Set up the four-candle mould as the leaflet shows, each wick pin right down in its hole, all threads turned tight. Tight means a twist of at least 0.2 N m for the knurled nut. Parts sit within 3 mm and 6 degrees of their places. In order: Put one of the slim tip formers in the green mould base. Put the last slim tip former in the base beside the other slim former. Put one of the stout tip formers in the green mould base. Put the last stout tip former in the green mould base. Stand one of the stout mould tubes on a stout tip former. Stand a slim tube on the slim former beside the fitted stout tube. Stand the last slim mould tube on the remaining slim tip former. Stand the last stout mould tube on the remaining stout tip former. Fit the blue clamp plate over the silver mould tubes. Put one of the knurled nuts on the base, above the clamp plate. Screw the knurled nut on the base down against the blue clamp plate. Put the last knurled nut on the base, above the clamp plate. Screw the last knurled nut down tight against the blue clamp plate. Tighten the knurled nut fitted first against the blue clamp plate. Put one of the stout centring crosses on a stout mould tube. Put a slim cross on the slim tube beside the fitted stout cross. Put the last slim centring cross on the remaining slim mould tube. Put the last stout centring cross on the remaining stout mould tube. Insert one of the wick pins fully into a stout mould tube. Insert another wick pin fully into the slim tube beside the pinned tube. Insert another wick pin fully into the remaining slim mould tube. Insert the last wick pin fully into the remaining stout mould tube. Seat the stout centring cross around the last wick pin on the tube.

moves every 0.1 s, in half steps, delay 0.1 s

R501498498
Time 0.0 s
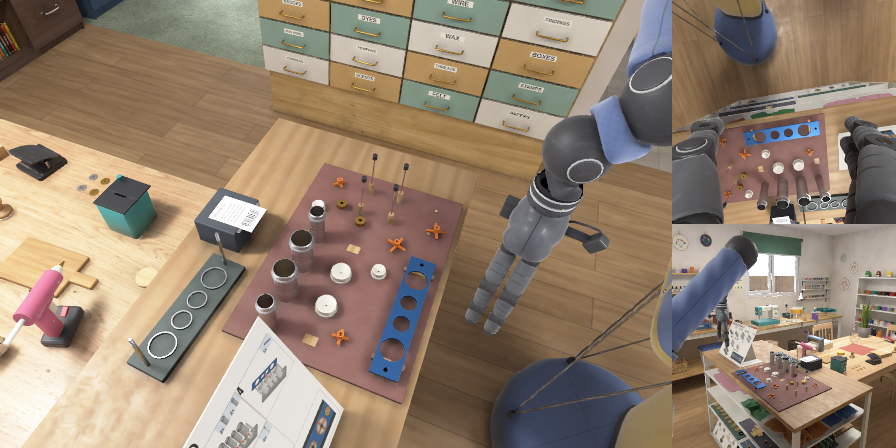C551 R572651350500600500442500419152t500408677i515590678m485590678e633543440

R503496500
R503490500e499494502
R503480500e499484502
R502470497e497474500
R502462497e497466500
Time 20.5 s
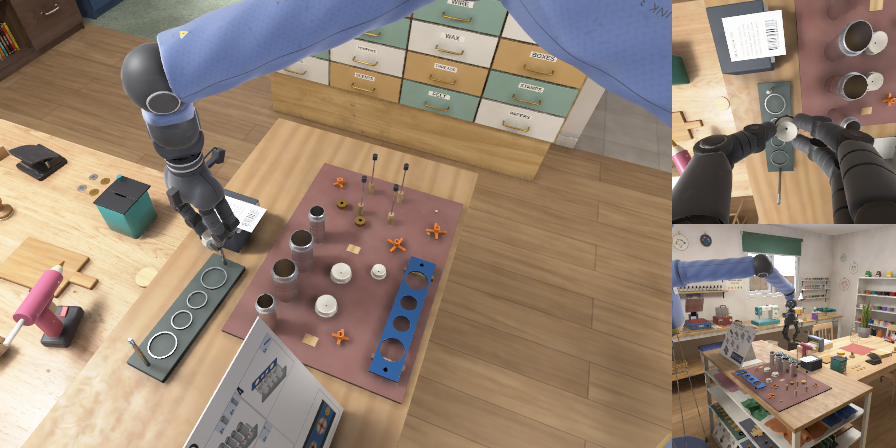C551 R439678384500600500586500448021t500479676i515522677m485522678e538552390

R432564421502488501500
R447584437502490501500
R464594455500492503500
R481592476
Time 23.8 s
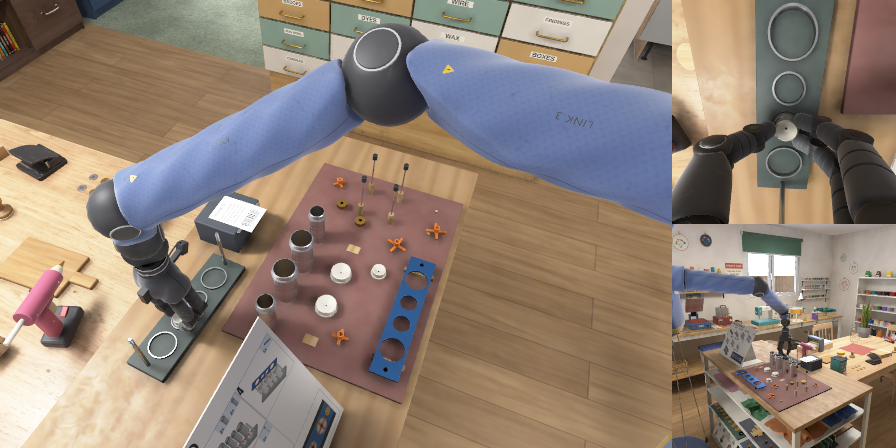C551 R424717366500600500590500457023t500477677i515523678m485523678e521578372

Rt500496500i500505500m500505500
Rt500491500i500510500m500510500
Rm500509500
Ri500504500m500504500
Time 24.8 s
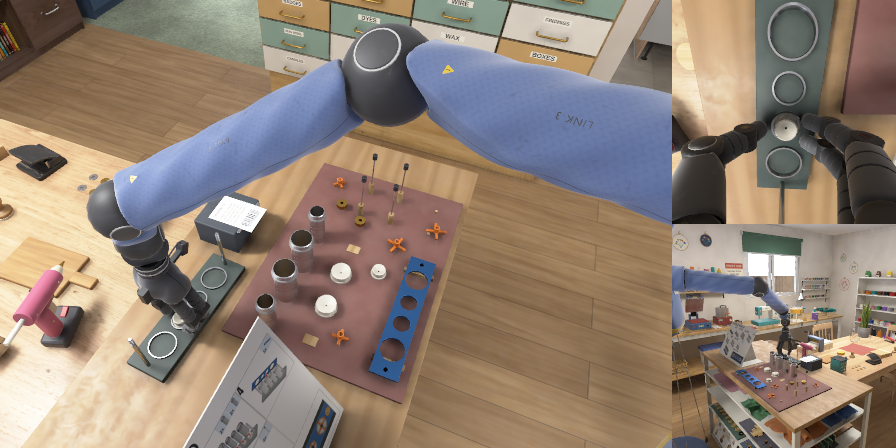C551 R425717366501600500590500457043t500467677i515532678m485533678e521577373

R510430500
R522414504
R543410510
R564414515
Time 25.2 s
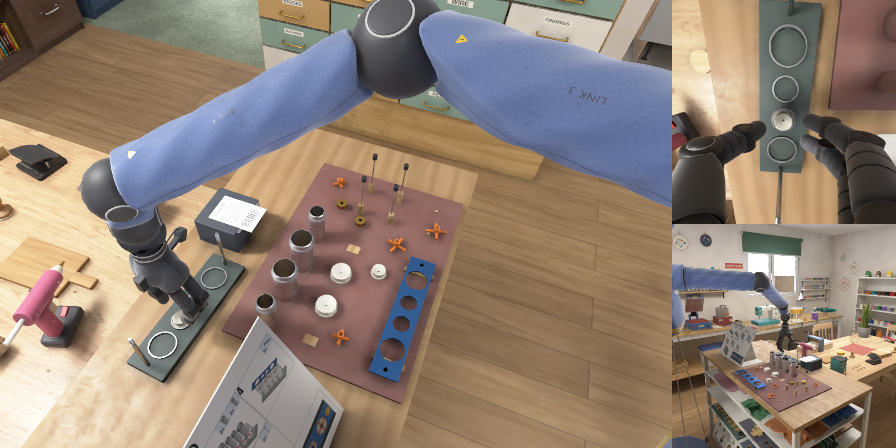C551 R427702367500600501590500457046t500465677i515533678m485533678e527565381

R589428525e571440566
R605444530
R620462533
R623474533
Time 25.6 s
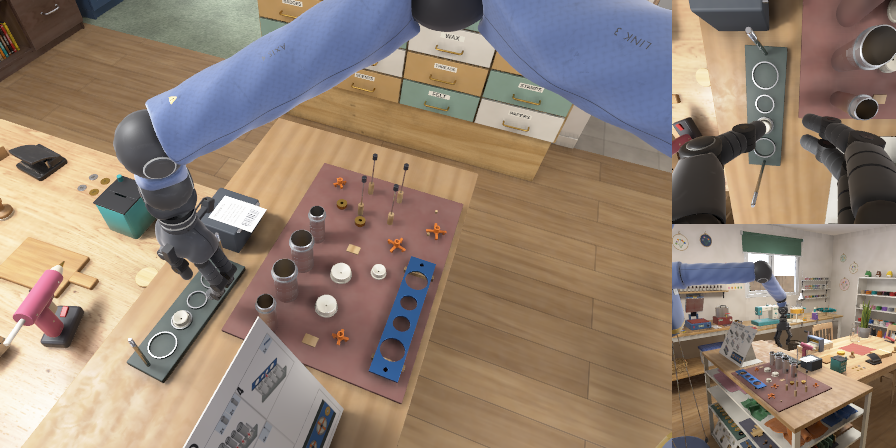C551 R447688373499600501590501457046t500465677i515533678m485533678e546553397

R623486533
R625492534e604486561
R627496534e606486555
R627496534e605492550
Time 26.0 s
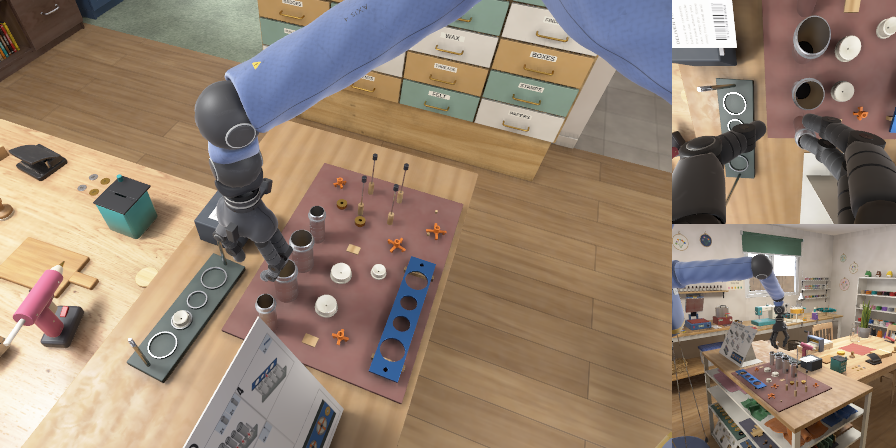C551 R473685381499600501590501457046t500465677i515533678m485533678e569549411

R627498534e611496546
R622494534e608494539
R625500534e612496534
R621504532
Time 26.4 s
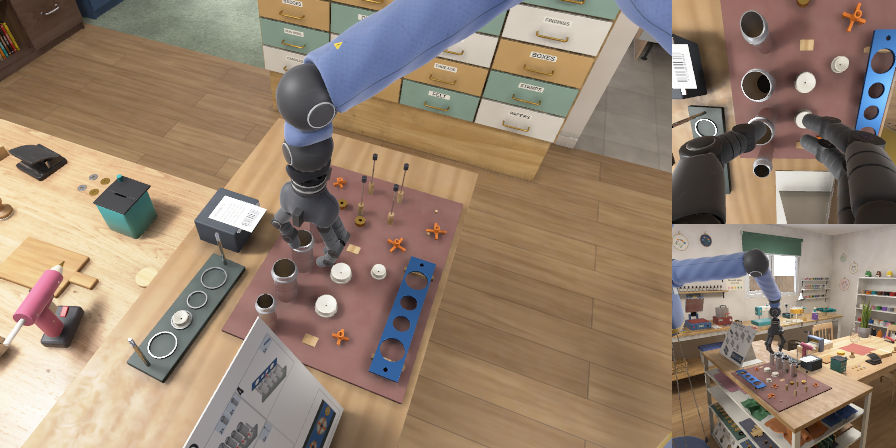C551 R500685389499600501590501457046t500465677i515533678m485533678e593547420

R617518531
R610532530
R588552524e581550516
R561564516e559570512
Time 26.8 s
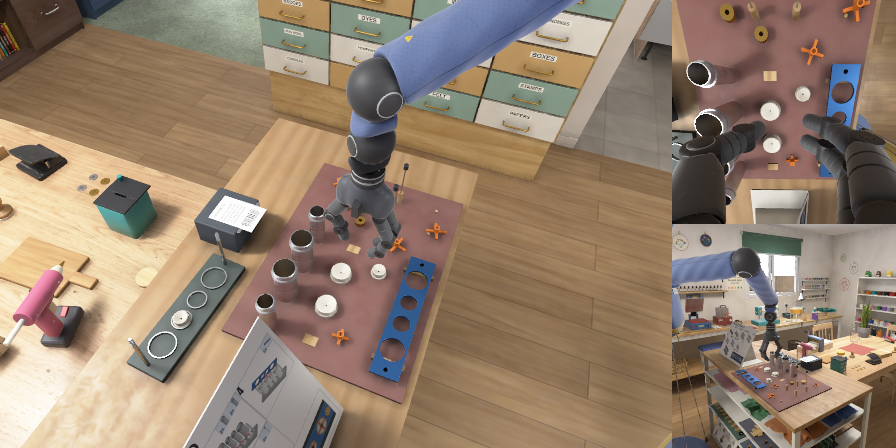C551 R524690396500600500590500457046t500465677i515533678m485533678e615552424

R536574509e530564507
R518572503
R507552498
R501532496
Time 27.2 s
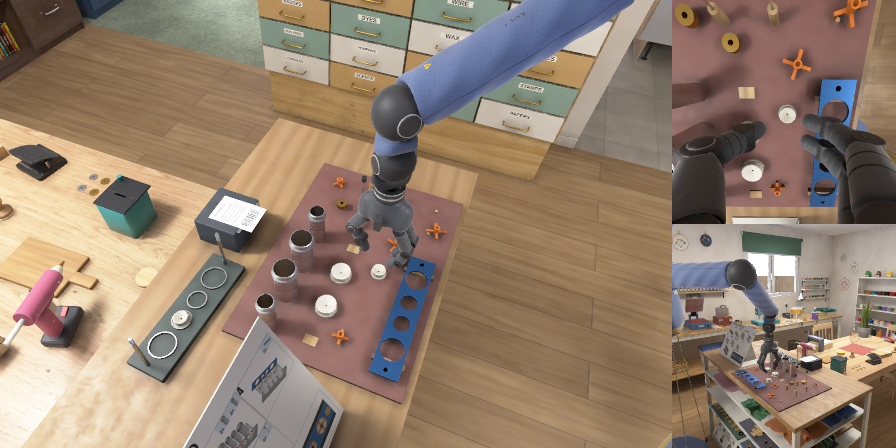C551 R531706398501600500590499457046t500465677i515533678m485533678e617563425

R500512497
R502504497
hold
hold
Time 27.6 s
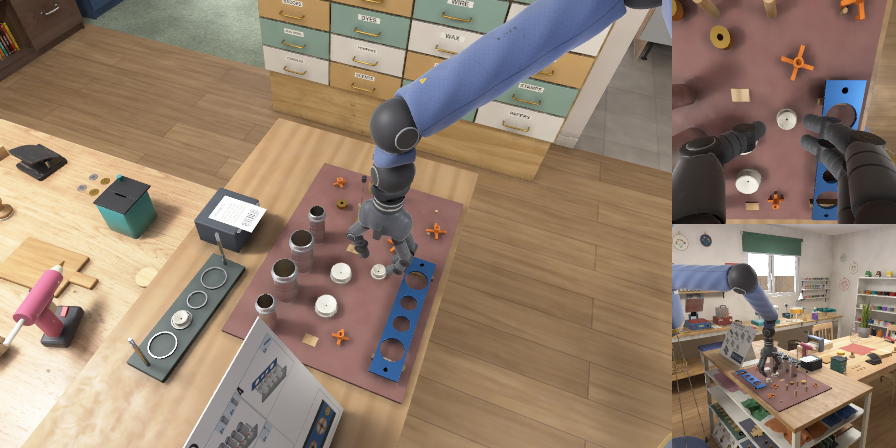C551 R531709399501600500590500457046t500465677i515533678m485533678e617564425

hold
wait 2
R498496496
hold
hold
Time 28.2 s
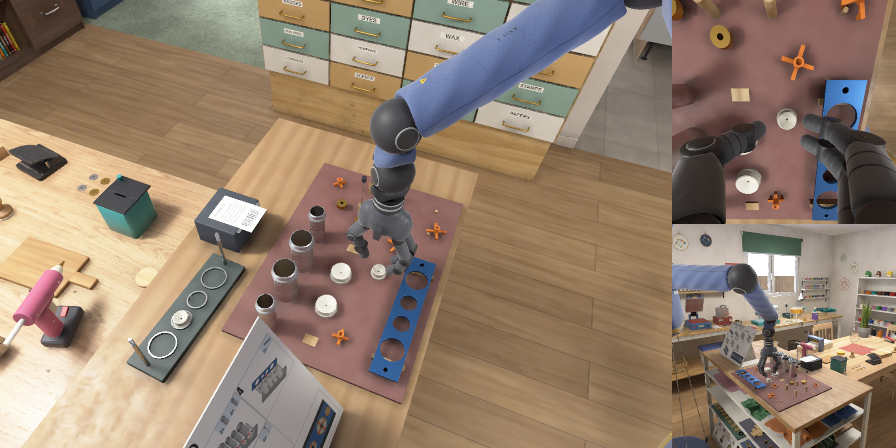C551 R530709398500600500590500457046t500465677i515533678m485533678e617564425

hold
R501510496
R502524494
R502532494499500502500
R500532497
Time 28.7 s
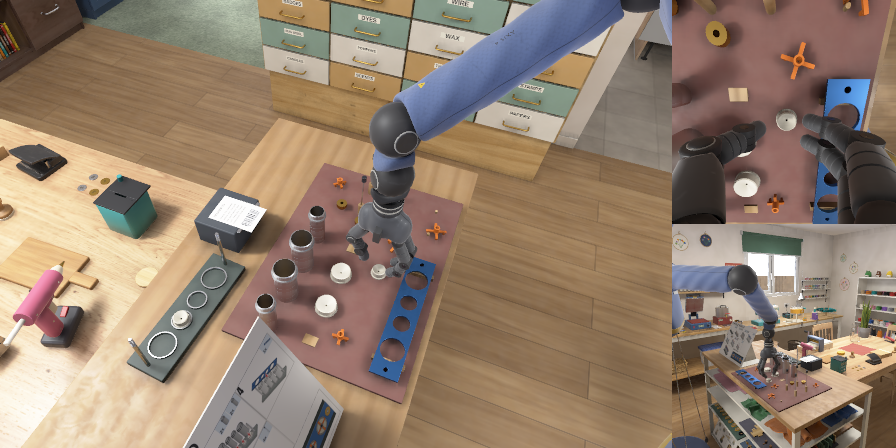C551 R531713398500600500590500457046t500465677i515533678m485533678e616567425

R501526498
R501516498
hold
R501500496
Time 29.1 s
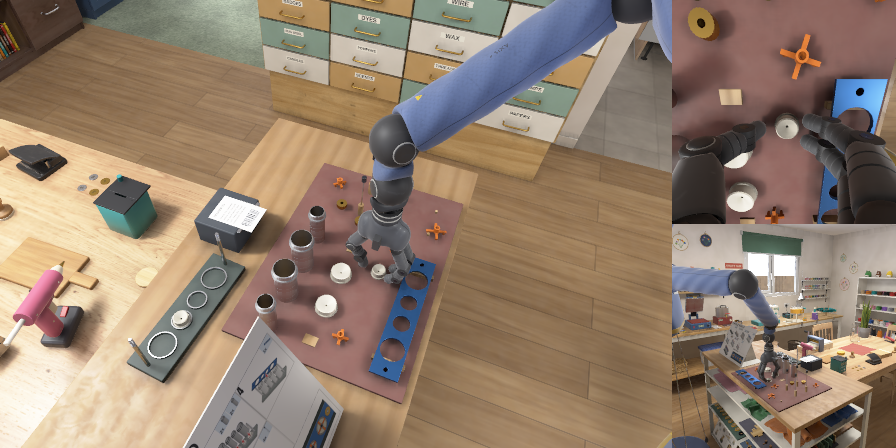C551 R531718398500600500590500457046t500465677i515533678m485533678e616570425

hold
hold
Rt500504500i500497500m500497500
Rt500512500i500489500m500489500
Rt500512500i500489500m500489500
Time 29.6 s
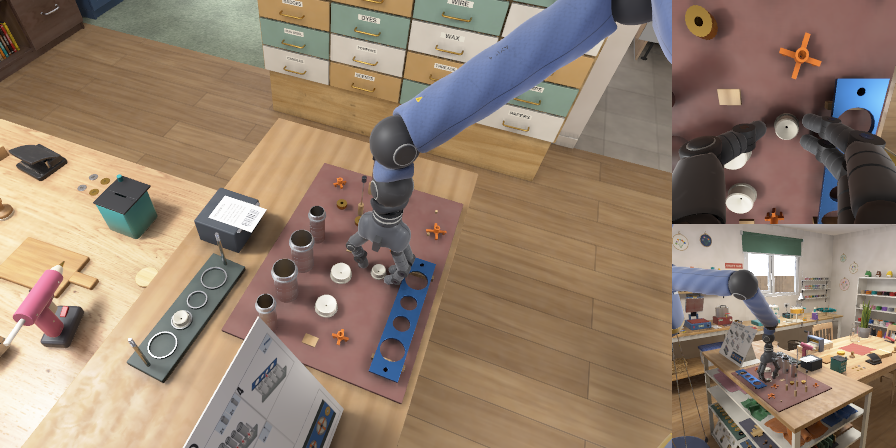C551 R531718398500600500590500457042t500467677i515532678m485532678e616570425

Rt500512500i500489500m500489500
Rt500502499i500499500m500499500
Rt500504498i500498499m500498499
Rt500508497i500495498m500495498
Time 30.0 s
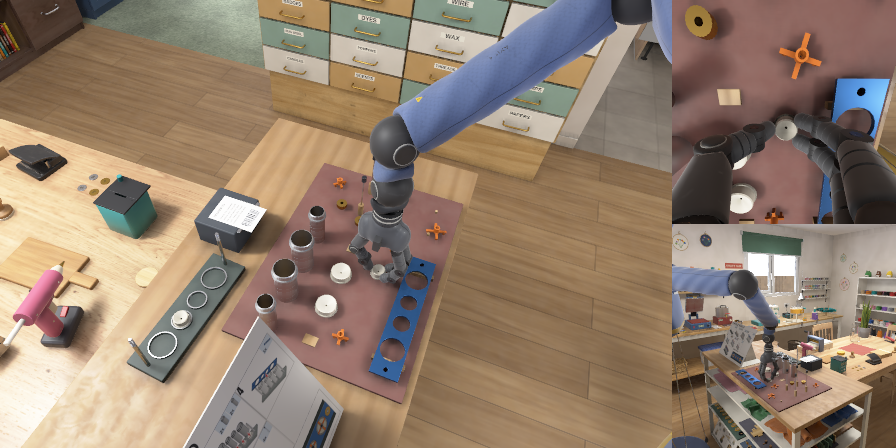C551 R531718398500600500590500457024t500477677i515523678m485523678e616570425

Rt500509497i500493498m500493498
hold
Rt500508497i500492497
Ri500492498
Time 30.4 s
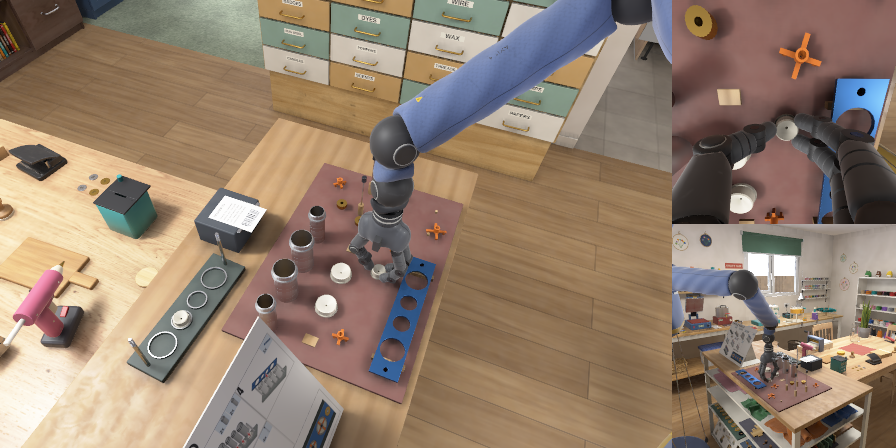C551 R531718398500600500590500457021t500479676i515522678m485522677e616570425

hold
hold
R500476497
R498452496e504472501
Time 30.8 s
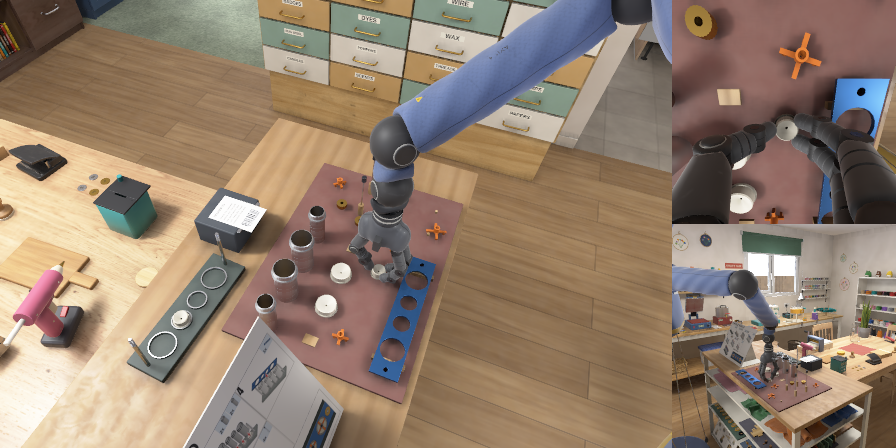C551 R531717398500600500590500457020t500479676i515522678m485522677e616570425

R489426494
R475408494
R450402487
R425410483e443452492
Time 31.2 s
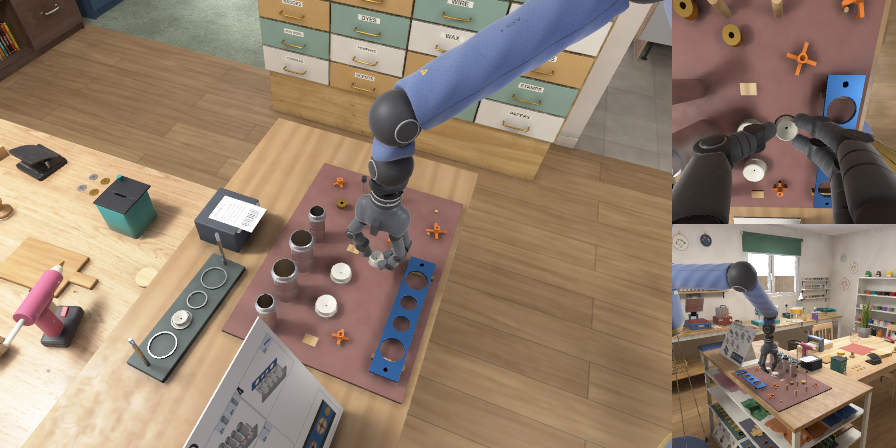C551 R525699397499600500590501457020t500479676i515522678m485522677e615560425

R398424478
R381440475
R373460472
R370470472e380494467
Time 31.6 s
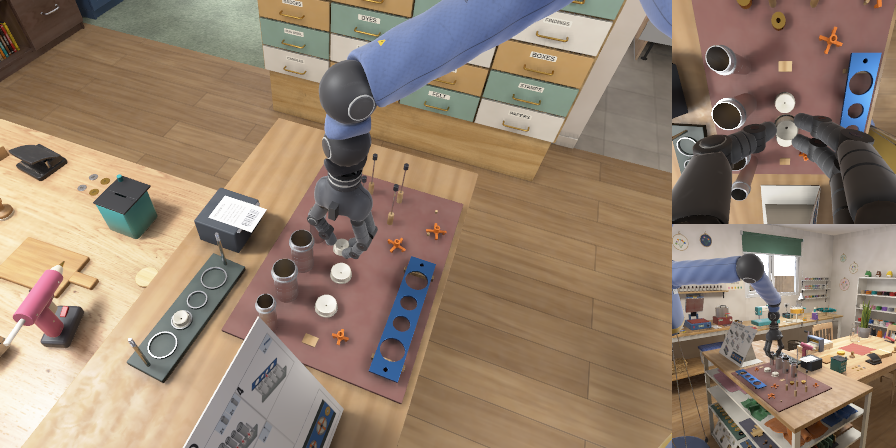C551 R501687392500600499590500457020t500479676i515522678m485522677e594553421

R370478472e377496460
R370484472e381502455
R367486470
R367490470
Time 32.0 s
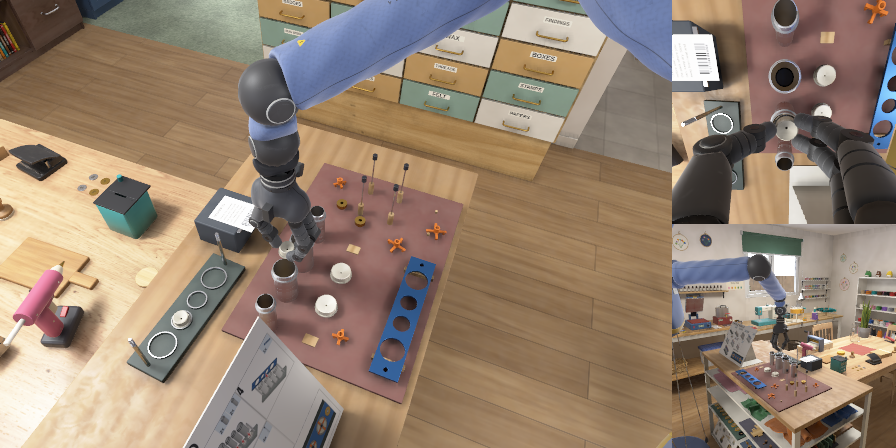C551 R474684387501600499590499457020t500479676i515522678m485522677e569553411

R366498472
R369508474
R376524474
R388542476e397544424
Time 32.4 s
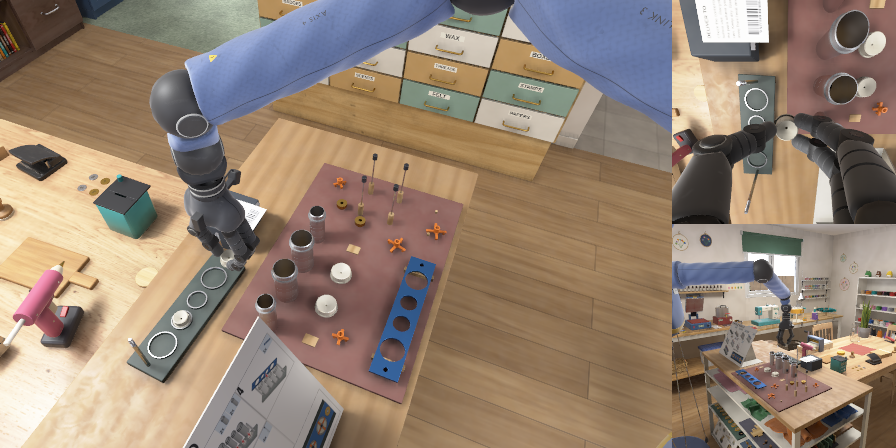C551 R446686381501600499590499457020t500479676i515522678m485522677e545558397

R412564481
R437578487
R464588491
R485582496
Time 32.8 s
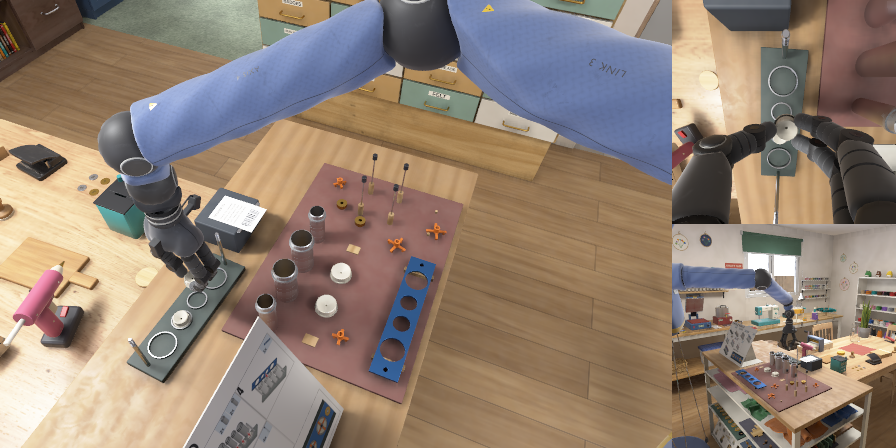C551 R430702378501600499590498457020t500479676i515522678m485522677e530570383

R498562499
R503538500
R501516498
R501504498
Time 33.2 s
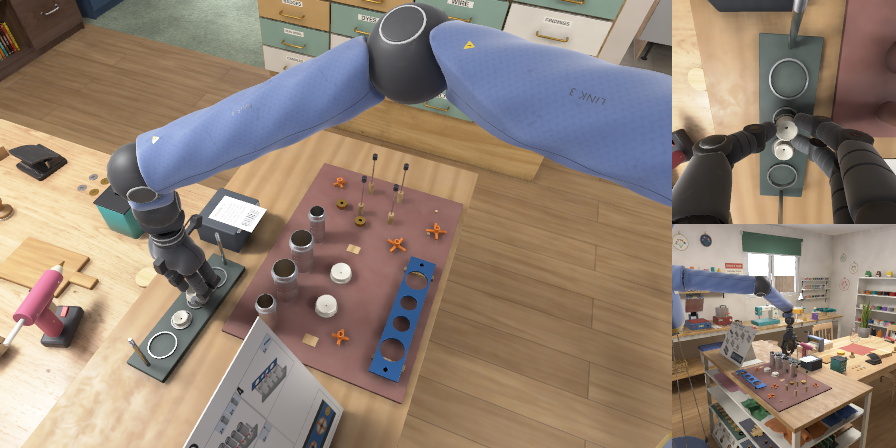C551 R430712378500600499590499457020t500479676i515522678m485522677e528577381

R501500496
hold
hold
hold
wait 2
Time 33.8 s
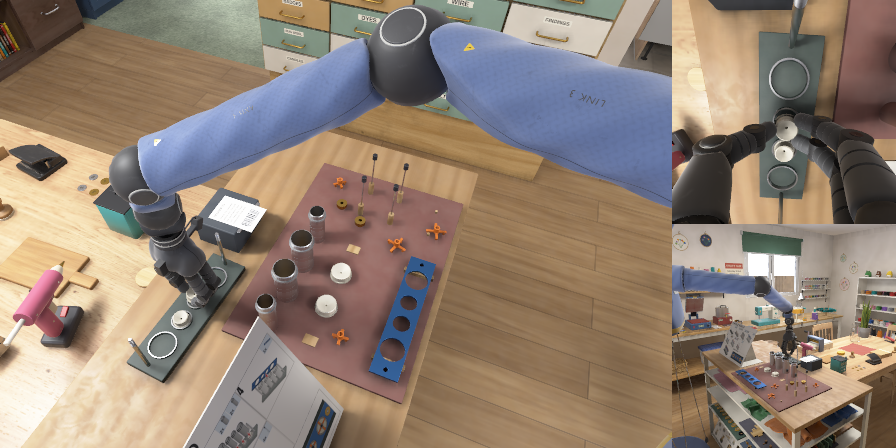C551 R430712378500600499590500457020t500479676i515522678m485522677e529577381

R504496498
hold
hold
R500498497
hold
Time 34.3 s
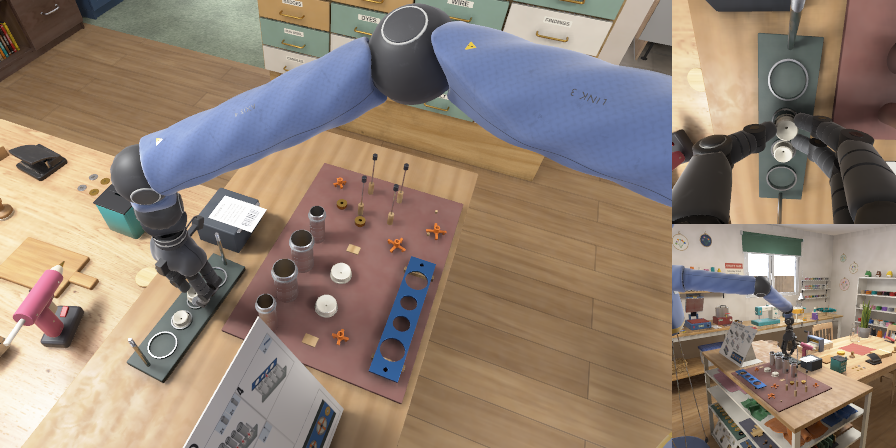C551 R430712378500600499590500457020t500479676i515522678m485522677e529577382

Rt500507498i500492497m500494498
hold
hold
hold
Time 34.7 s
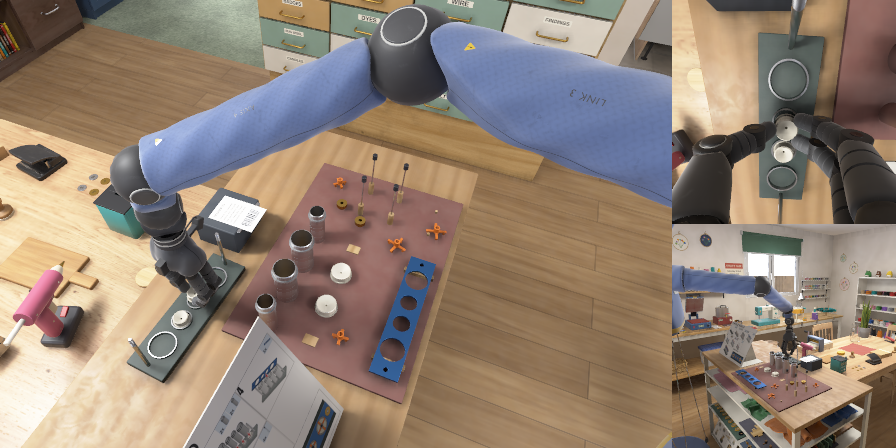C551 R430712378500600499590500457020t500478676i515521677m485521677e529577382

hold
R500508497
R500518497
R501520496
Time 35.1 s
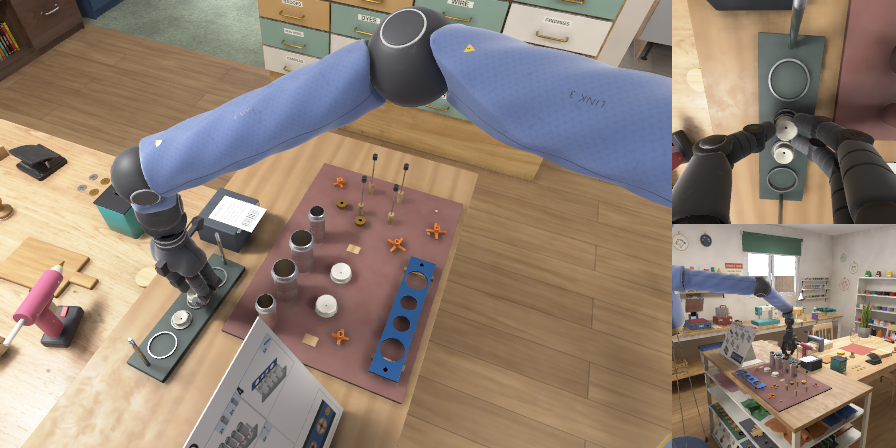C551 R430714378500600499590500457020t500478676i515521677m485521677e528579381

R501514498503500500500
R501506498
hold
hold
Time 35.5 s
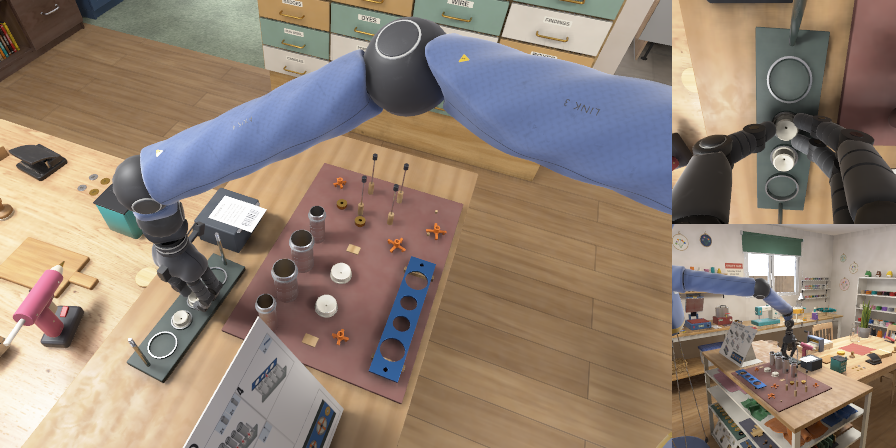C551 R430717378500600500590500457020t500478676i515521677m485521677e528580380

Rt500506498i500494498m500496499
Rt500502500i500498500m500499500
Rt500499500i500501500m500501500
Rt500498500i500502500m500502500
Rt500497500i500503500m500503500
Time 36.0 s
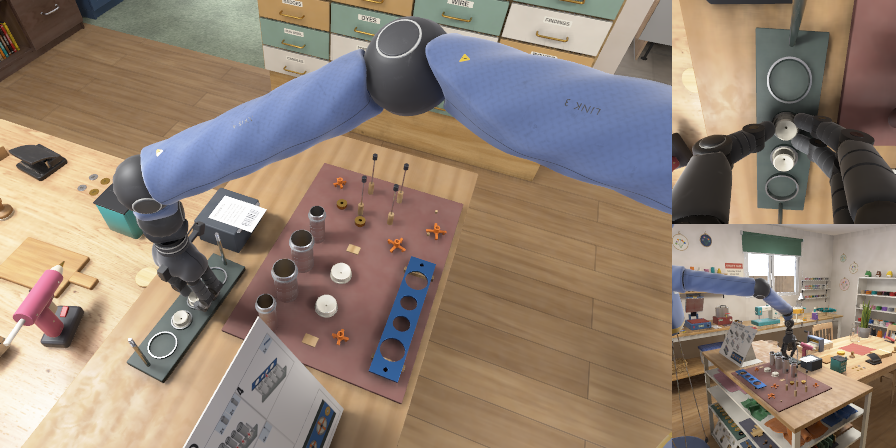C551 R430717378500600500590500457025t500476677i515523678m485523677e528580380

Rt500496500i500504500m500504500
Rt500491500i500508500m500508500
hold
hold
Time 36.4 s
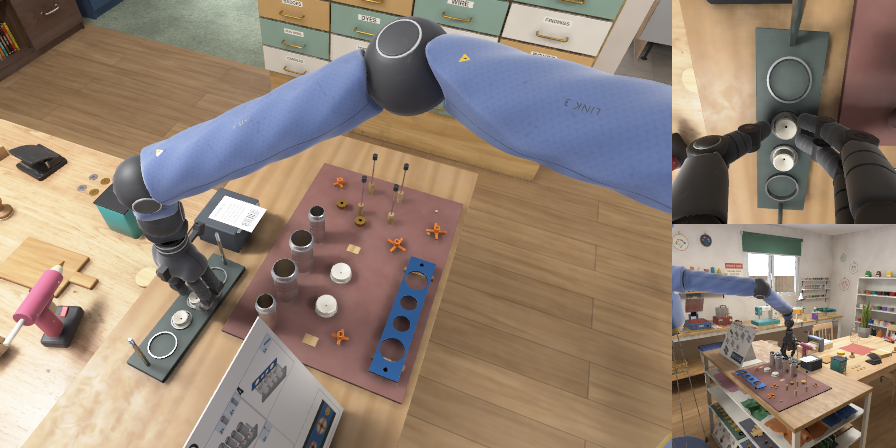C551 R430717378500600500590500457039t500468677i515530678m485529677e528580380

Rm500503501
hold
hold
R501480496t500492500i500508500m500508500
R502460497
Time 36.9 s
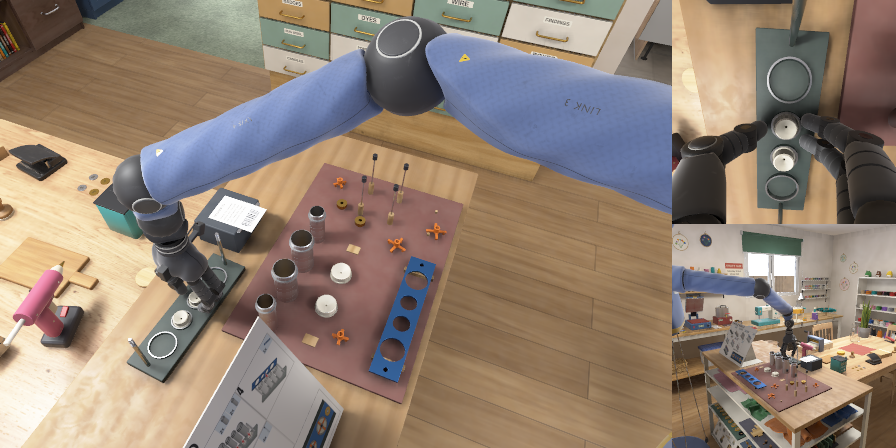C551 R430714378500600501590500457051t500463677i515535678m485536678e528579381

R507432498500502500500
R519416494498506499500e519450522
R538402496500514500500e533438540
R559406495498520499500
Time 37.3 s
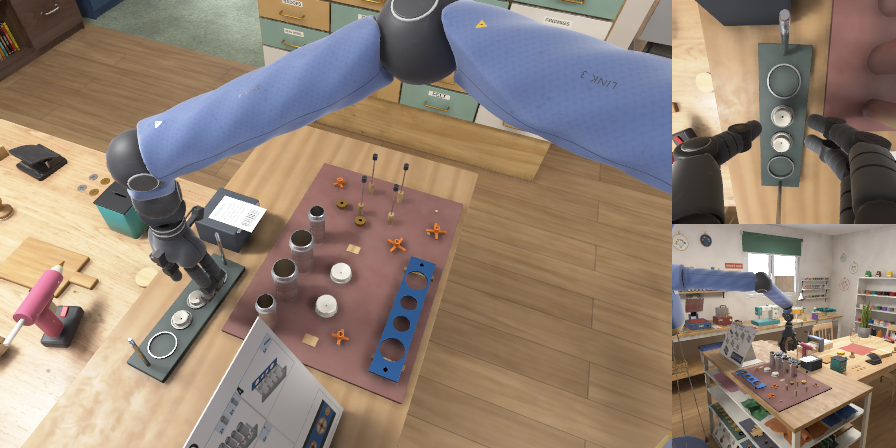C551 R434699378500600501588501452058t500459677i515539678m485540678e534567388

R582418494498526499500
R600432493498530499500
R604450491498530499500
R599464492497528498500
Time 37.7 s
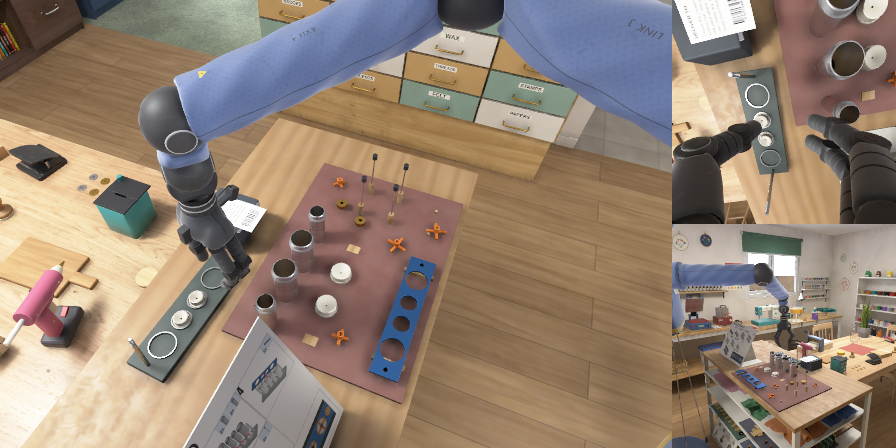C551 R453684377498600501576502436058t500459677i515539678m485540678e552559402

R582480491498522496500e558492536
R563488493500518497500e543494523
R557492491500516497500
R570496493498518496500
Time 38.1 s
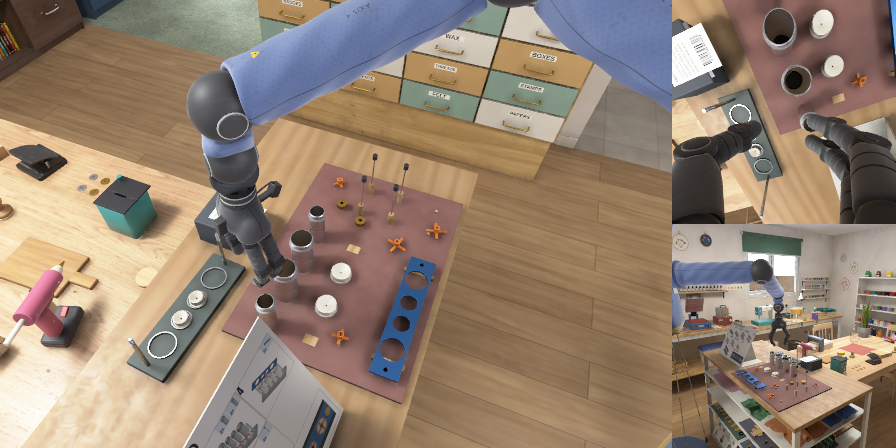C551 R468682376499600501566501425058t500459677i515540678m485540678e564557409

R589494495498524499500
R608510494498528499500
R606526492498526499500
R592542492498524499500e568532526
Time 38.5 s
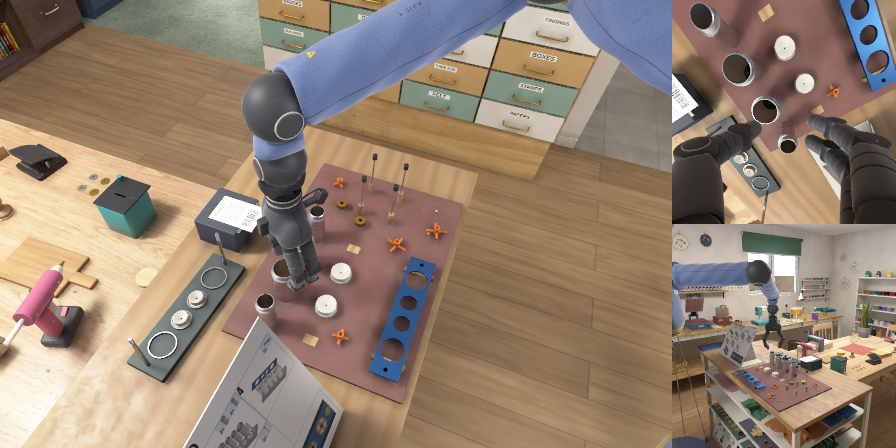C551 R489684376499600501551501414058t500459677i515540678m485540678e581560417

R568564493498520499500e545538517
R546578495500516497500
R526580495
R514576495500502500500
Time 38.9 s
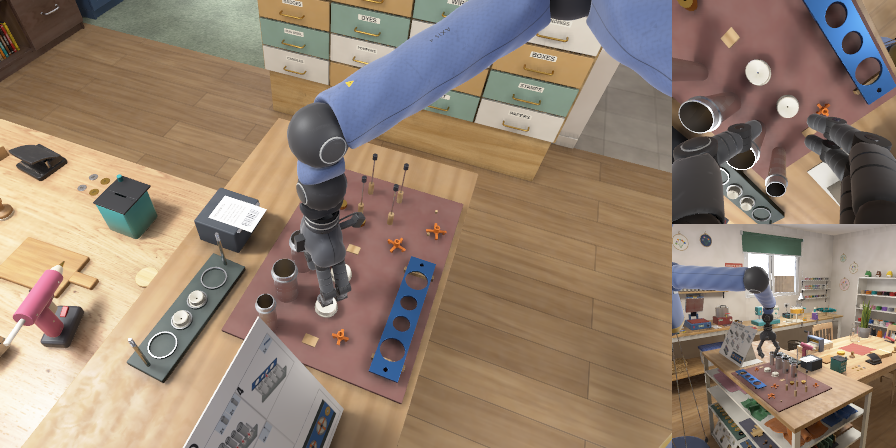C551 R500700375501600500541500409058t500459677i515540678m485540678e587569419

R504552498
R502530497
R501512496
hold
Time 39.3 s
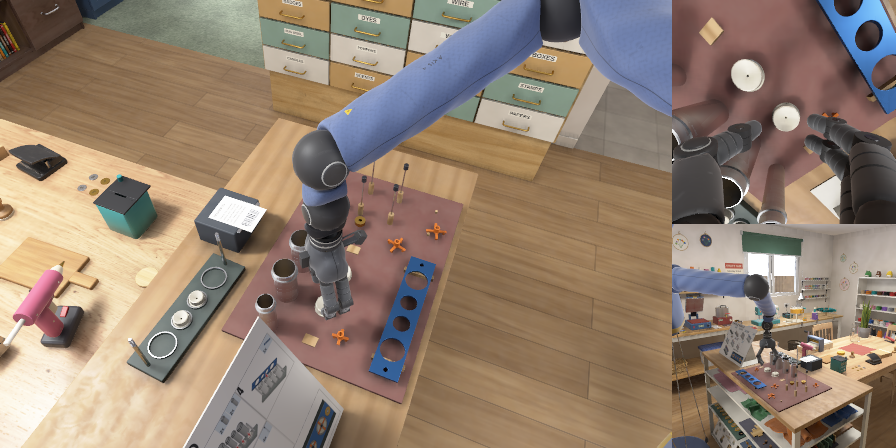C551 R501708375500600500541500409058t500459677i515540678m485540678e587575419

R500498497
hold
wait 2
R501510498
R502524497
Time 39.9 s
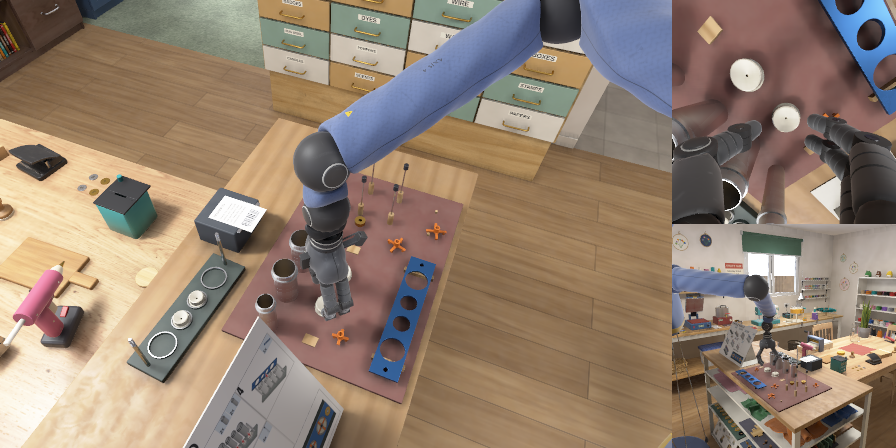C551 R501709376500600500541500409058t500459677i515540678m485540678e587575419

R502532497
R502532497e497520498
R501524498e497516498
R500516497e498510499
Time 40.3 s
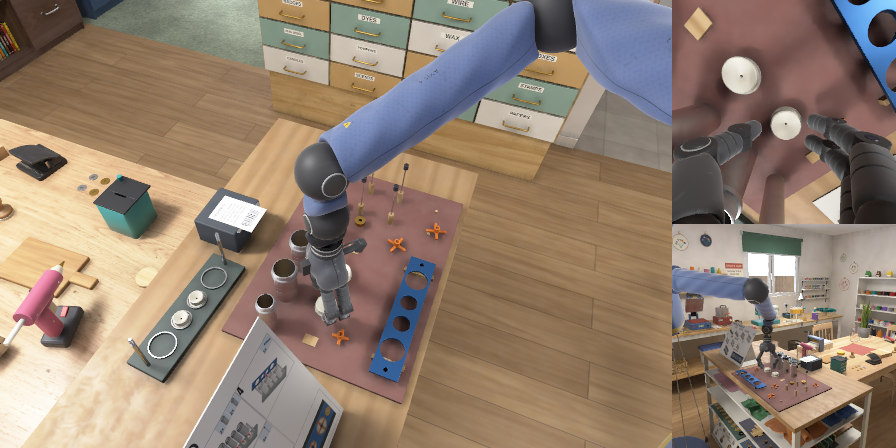C551 R501716375500600500541500409058t500459677i515540678m485540678e586580418

hold
R502500497
hold
hold
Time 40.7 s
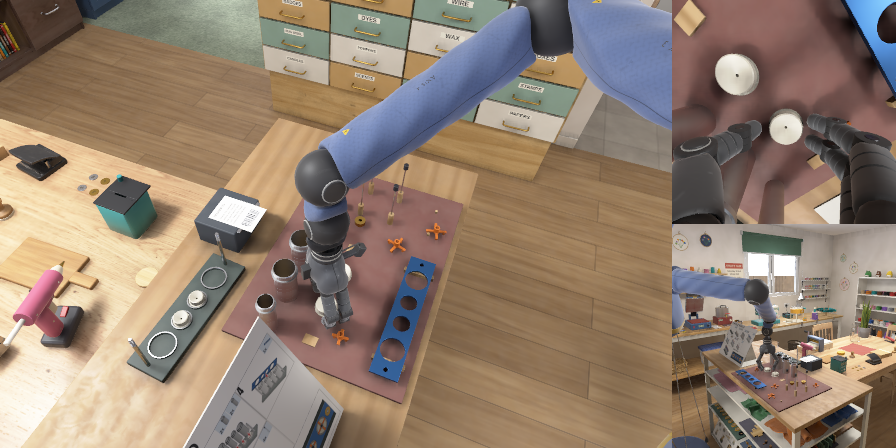C551 R501717375500600500541500409058t500459677i515540678m485540678e586580418

Rt500505500i500496500m500496500
Rt500512500i500488500m500488500
Rt500512500m500488500
Rt500511500i500489500m500488500
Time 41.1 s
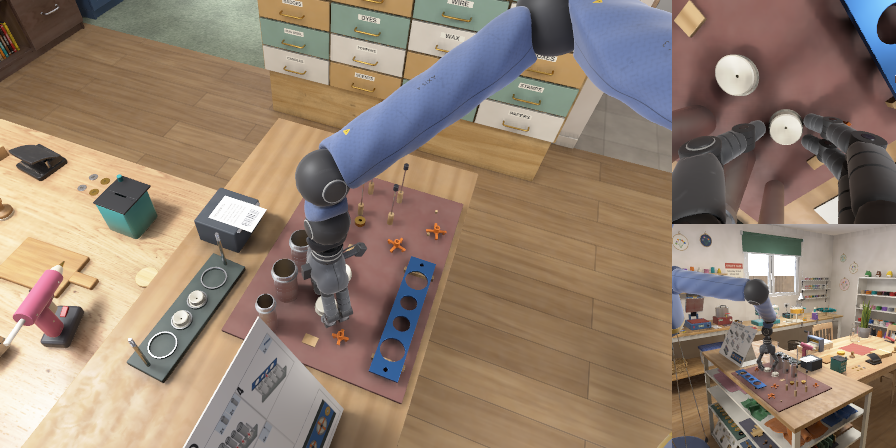C551 R501717375500600500541500409039t500469677i515531678m485531678e586580418

Rt500503499i500498500m500498499
Rt500506498i500497499m500497499
Rt500510497i500494498m500494498
Rt500510497m500493498
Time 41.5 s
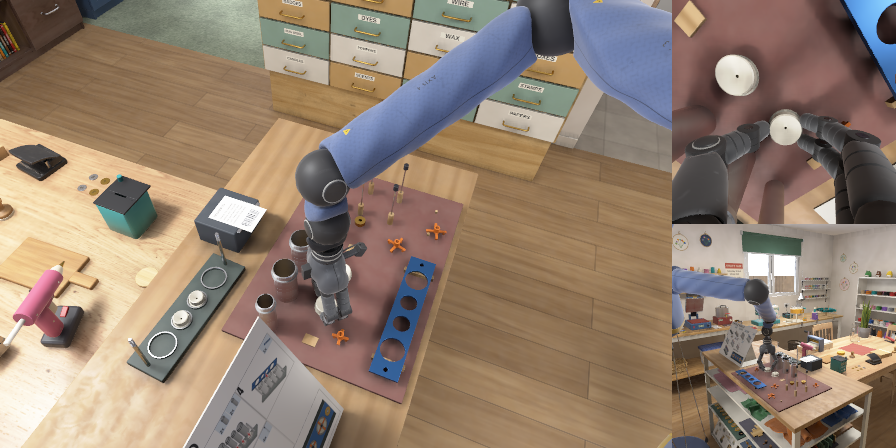C551 R501717375500600500541500409036t500471677i515529678m485529678e586580418

Rt500510497i500492498m500491498
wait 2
R500478497
R498454496
R492422494
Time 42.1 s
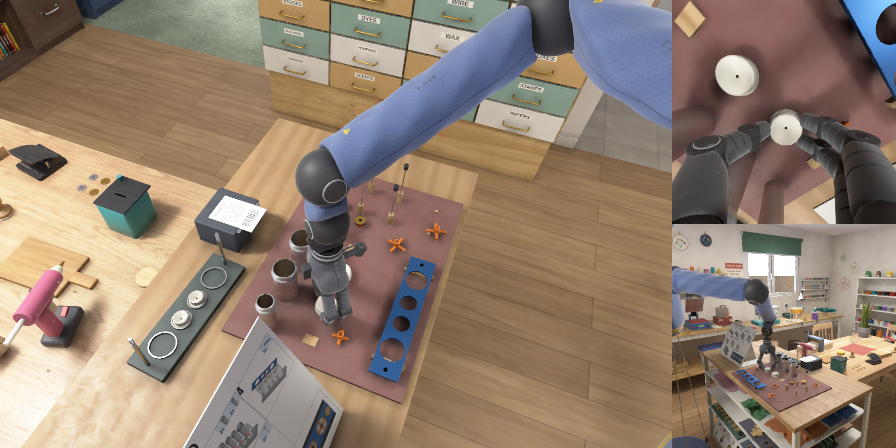C551 R501715375500600500541500409035t500471676i515529678m485529678e587577418

R483402492500496500500
R462394487498490499500e474436495
R440400480500482497500
R410416472501476498500
